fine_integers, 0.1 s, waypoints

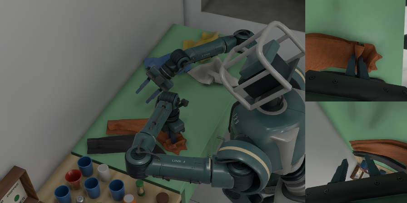R 554 -70 882, 50 65 -58, -78 5 -62, 45. L 383 28 797, 0 0 -100, -88 47 0, 7. Base. Camera -221 1115 2174, 38 -62 -68, -89 -46 -8
55433,-6962,88248,-16958,13805,322,4501,38336,2845,79673,16209,-26882,-3,667,0,0,0

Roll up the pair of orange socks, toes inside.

54878,-7591,88333,-13922,16048,2689,4501,38350,2918,79498,16302,-26846,-115,620,52,-1,0
